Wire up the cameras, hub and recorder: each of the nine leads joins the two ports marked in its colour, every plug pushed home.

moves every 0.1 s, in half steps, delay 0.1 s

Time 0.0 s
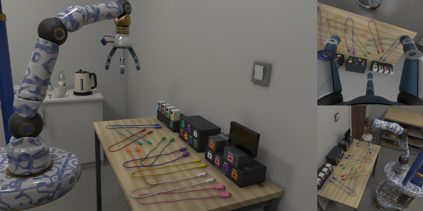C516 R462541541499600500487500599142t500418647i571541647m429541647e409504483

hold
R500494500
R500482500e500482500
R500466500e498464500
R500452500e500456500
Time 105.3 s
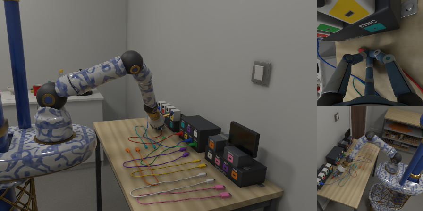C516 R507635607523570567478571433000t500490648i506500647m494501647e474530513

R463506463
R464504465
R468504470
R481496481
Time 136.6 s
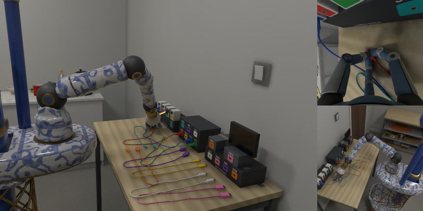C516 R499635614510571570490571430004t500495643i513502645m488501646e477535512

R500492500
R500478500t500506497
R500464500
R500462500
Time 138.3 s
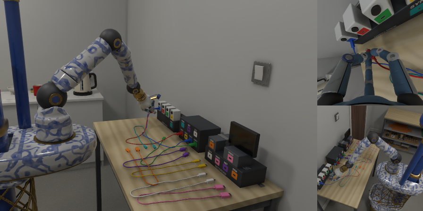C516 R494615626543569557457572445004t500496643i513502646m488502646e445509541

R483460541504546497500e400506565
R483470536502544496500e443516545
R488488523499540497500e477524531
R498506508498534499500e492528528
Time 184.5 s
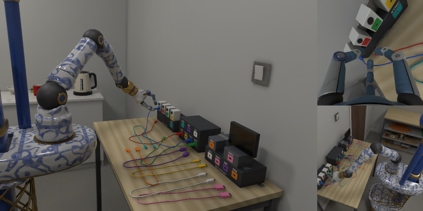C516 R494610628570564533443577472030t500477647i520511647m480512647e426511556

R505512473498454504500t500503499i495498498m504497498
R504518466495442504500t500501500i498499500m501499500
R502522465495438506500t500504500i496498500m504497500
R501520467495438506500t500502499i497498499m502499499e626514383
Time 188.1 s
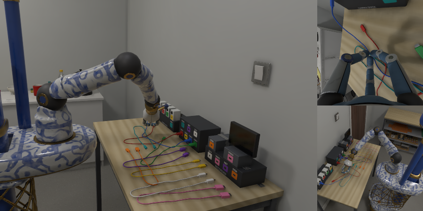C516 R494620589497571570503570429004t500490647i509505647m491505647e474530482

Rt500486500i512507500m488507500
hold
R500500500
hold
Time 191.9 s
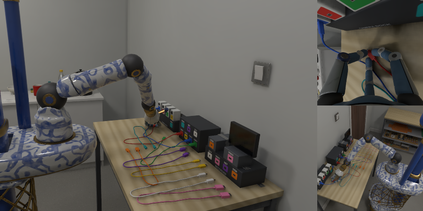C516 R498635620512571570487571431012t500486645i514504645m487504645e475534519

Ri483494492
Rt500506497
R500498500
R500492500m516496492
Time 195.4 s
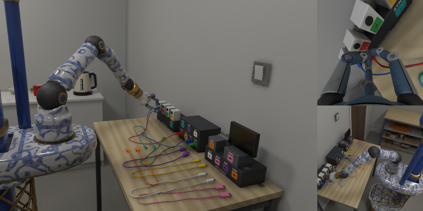C516 R501616631569567529438574474004t500495643i512502645m488502645e425518562

R513506505
R512504506
R511502506
R512500504
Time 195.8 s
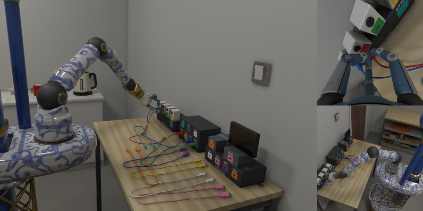C516 R503617632568568528437574475004t500495643i512502645m488502645e428520563

R512498504
R512498504m517496491
R512500504
hold
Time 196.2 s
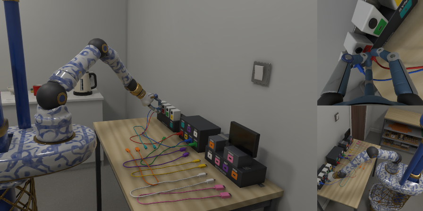C516 R505617633568568528437574475003t500496642i512503645m488502645e429521562

Rt500502499m516495491
Ri483494491
hold
R508502502t500503498i481493489m519493489
R510502503t500506497i478491487m522491487
R512502502i477491486m522491486
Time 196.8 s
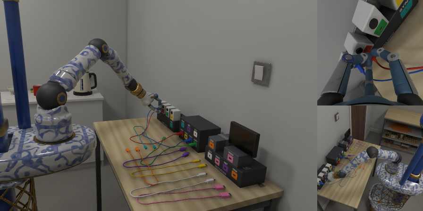C516 R505617633568568528437574474003t500497642i512503645m488503645e430521562

R512502502
R512502502i478491487
hold
hold
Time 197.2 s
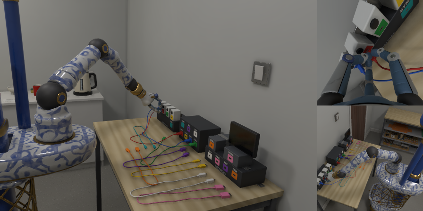C516 R505617633568568528437574475002t500498642i512503645m488503645e430521562

R508502502t500502498i487494493m513495493
R504502502t500501500i499499500m501499500
R504502502t500499500i501500500m499500500
Rt500498500i501501500m499501500
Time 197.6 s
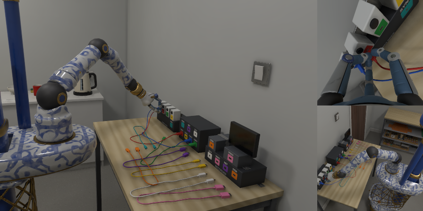C516 R505617633568568528437574475004t500497642i513504646m487503645e430521562

R501502498503500495500t500497500i501501499m499501499e480504512
R496500498506500489500t500497500i501501499m498501499e463504519
R492496498507500483500t500488502i507506500m493506500
R491494495507500481500t500485503i506506501m494506501
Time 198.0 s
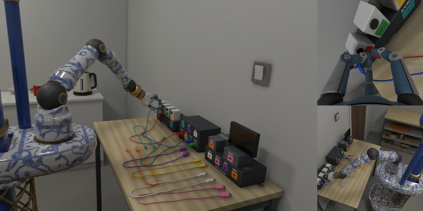C516 R505617633572563529441578477008t500494642i515505645m485504645e426522564

R483492493507500481500t500486504i505506502m495506502
R479494489507498483500t500491503m498504501
R475500487504498488500i501502501
R474504489
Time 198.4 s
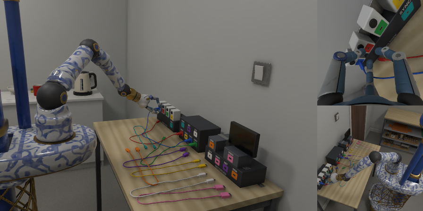C516 R502616631579552533452585480029t500478646i520511647m480511646e418522568

R485504494t500499500
Rt500499500
hold
hold
R500498491499486502500
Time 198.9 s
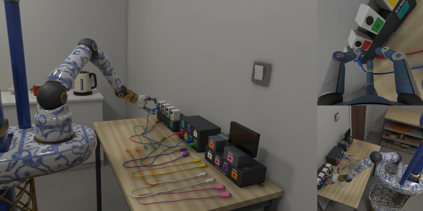C516 R499616630579551533453586480031t500477646i520511647m480511646e416522568

R499500479497472505500t500502500i497499500m502499500
R501504469494458508500t500504500i496498500m504498500e589452434
R499506463492444511500i495498500e632452398
R499502463492436511500t500504500i495497500m504498500e645462373
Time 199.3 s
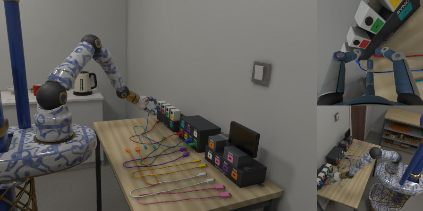C516 R498617627570555546455584469027t500478646i519511647m481511646e425516560

R496500464490434511500t500504500i495497500m504498500e641484359
R495502466488434510500t500504501i495497500e635508349
R498502465488434510500t500504500i495497499m504498500e629536339
R498500465489434508500t500504500i495497500m504498500e618562338
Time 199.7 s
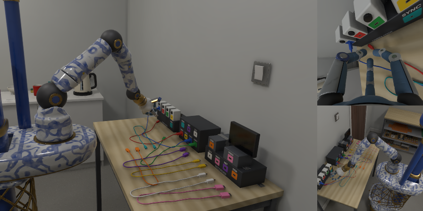C516 R496618620539563567469577445017t500483646i513508647m485508646e453512533

R500500466488436505500t500505500i495497500m504498500
R503504472491446504500t500505500m504498500
R502512479494458503500t500505500i495497500m504498500
R501526489499476502500t500505500i496497500m504498500
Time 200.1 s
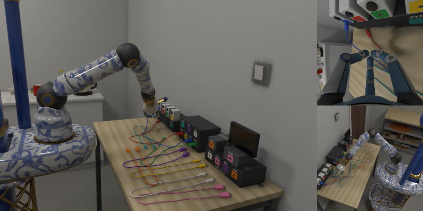C516 R495618614506570571495571430006t500489647i508505647m489506646e473525506

R500536496502490501500t500505500m504497500
R500540500t500505500m504497500
R500540500t500502499i497498498m502499499
R500540500t500505497i493496496m506497497
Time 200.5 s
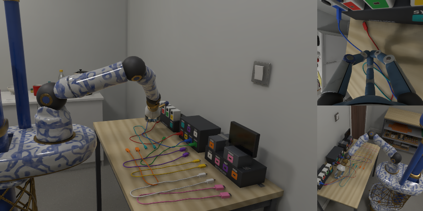C516 R495625612497570571502571430000t500492648i506504648m492505647e478536502

R498538499t500506497
R500530500m506497497
R500524500
R500516500
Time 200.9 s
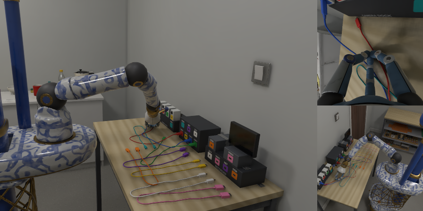C516 R495633612497570571502571430000t500493647i506504648m493504647e480542503

R498512499t500507497i491495496m507496496
R497512492497500501500
R495510479
R493510462
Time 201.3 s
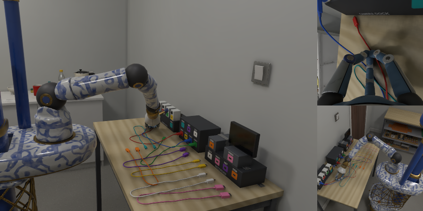C516 R495634611498570571502571430000t500491648i506499647m493502647e480542503

R492508446
R491508439
R490508441t500510495
R490506445
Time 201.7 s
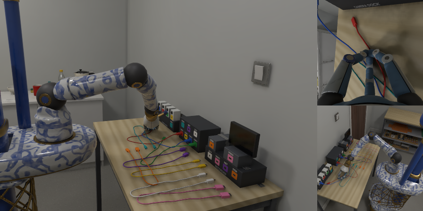C516 R494635602498570571503571430000t500490649i506498647m494501646e480540495

R493506453
R496498469
R498488483i491499496
R498474490t500507496i494500496m503500498
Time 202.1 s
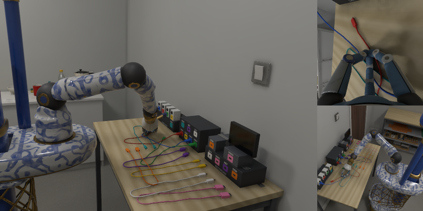C516 R493634593498570571503571430000t500490649i506499647m494502646e479539487

R500458491t500503498i498501498m501500500
R500444487t500495499i505505499m495503500e483468476
R499438484t500500499i501502499m499501500e480468469
R500448487t500495499i505504499m494503500
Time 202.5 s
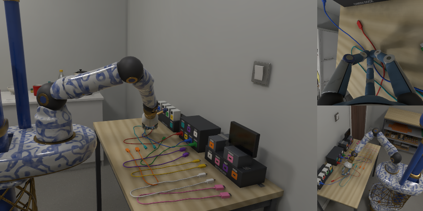C516 R493624590498571571502571429003t500490647i508504647m492505646e475531482

R500464491t500491500i509506500m491505500
R500482496t500486500i513508500m488507500
Ri510506500
hold
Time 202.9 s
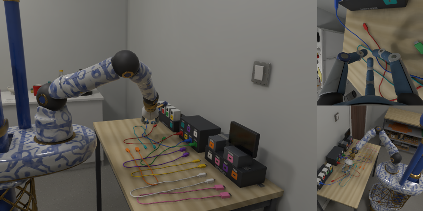C516 R493617589498571570502571429019t500482647i515509646m485509646e473528480

R500500500
R499498502500502500500
R498496512500506500500
R497494528500512500500
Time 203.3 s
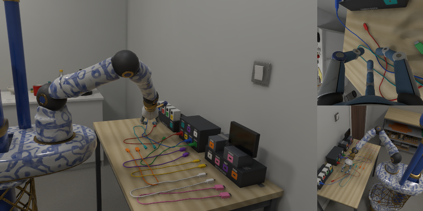C516 R493617589498571571502571429032t500476647i521512646m479512646e473528480

R490490553500522500500
R486486574500530500500
R486480583501534498500
R490480576501534498500
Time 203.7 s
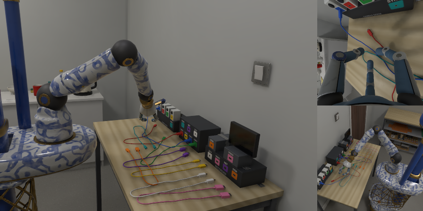C516 R490615602509571570489570430032t500476647i521512646m479512646e466514503

R491482556501526498500
R494488533499514497500
R500494513499506497500
R500498504
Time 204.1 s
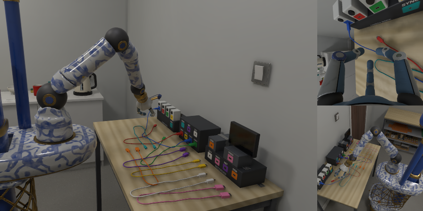C516 R489613612520571567479570432032t500476647i521512646m479512646e459509516

hold
hold
R508514506
R518530514
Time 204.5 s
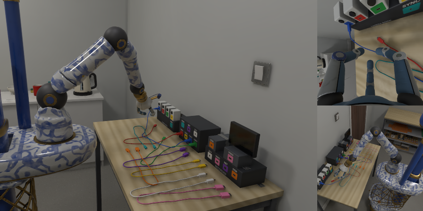C516 R489613612521571567479570432032t500476647i521512646m479512646e458508517

R528546524
R537558528
R536562530
R532560526
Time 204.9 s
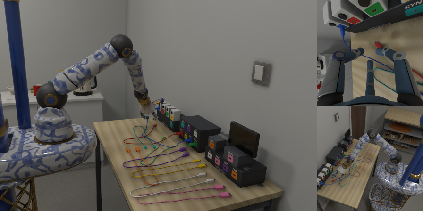C516 R495622617521571567479570432032t500476647i521512646m479512646e464517522

R518546516
R507534508
R501520503
R500510500
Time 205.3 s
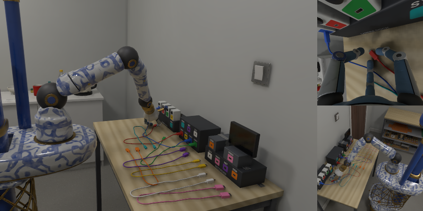C516 R499633621521571567478570432032t500476647i521512646m479512646e469528526

R500506500
hold
Rm499503501
Ri501502501
R500502500500498500500i501503502m499504502
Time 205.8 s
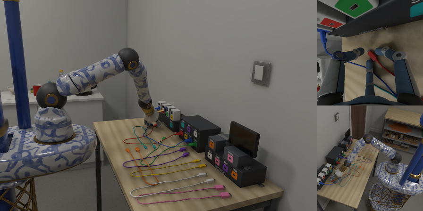C516 R499634621521571567478570432031t500476647i520510646m480510646e469529527

R499506497500496500500
R498508495500492500500t500503500i499501501m501502501
Rt500509500i494498501m506499501
R499510497t500512500i489496501m511497501
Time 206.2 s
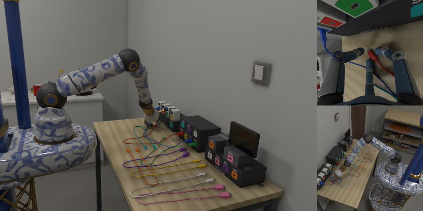C516 R499634621520571568481571432030t500476647i520509646m480508646e470530525

Rt500505500i496501500m505501500
R500508500t500505498i493499497m508499497
Rt500509496i487496494m513496494
R500506500t500514493i482493491m518494491
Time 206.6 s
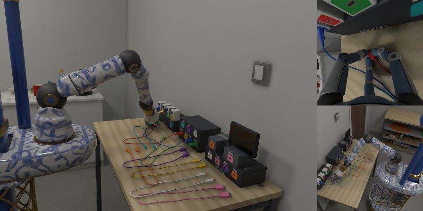C516 R499635621519571568481571432013t500485646i514504646m486504646e471531524

Rt500511495
hold
R500498500
R500492500
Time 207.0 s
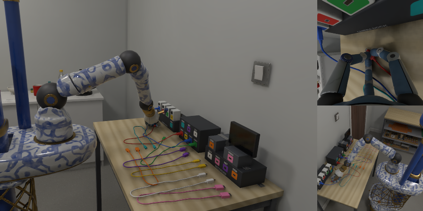C516 R499636620519571568481571432005t500494643i512502645m488501645e471531524

R499476502
R500462500
R500462500
R500470500
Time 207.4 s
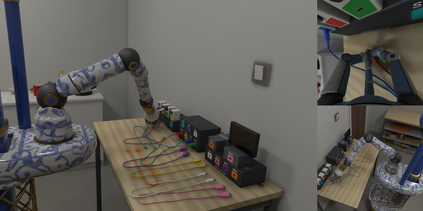C516 R499631621519571568481571432004t500494643i512502645m488502645e470528523

R500482500
hold
hold
hold
